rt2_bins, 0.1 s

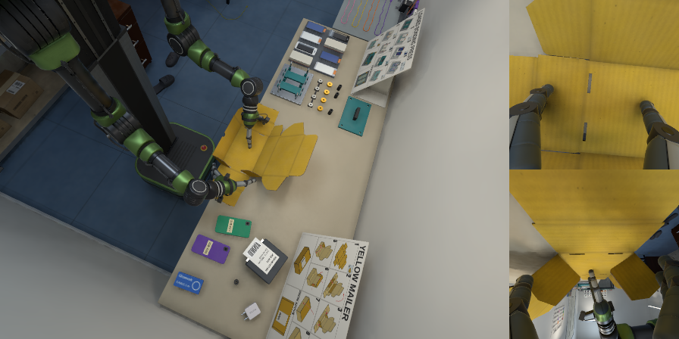R 527 -164 898, -3 73 -68, -100 -7 -4, 126, tips 0 -92 135, 12 91 136, -12 91 136. L 532 76 867, 29 2 -96, 0 -100 -2, 126, tips 0 76 145, 12 -66 149, -12 -77 145. Base. Camera 680 -490 1887, -7 36 -93, 92 39 8

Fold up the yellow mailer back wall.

0 130 127 121 125 129 135 0 128 128 128 128 128 128 128 128 128 128 128 128 128 128 128 24 128 131 127 128 126 127 128 126 127 128 128 128
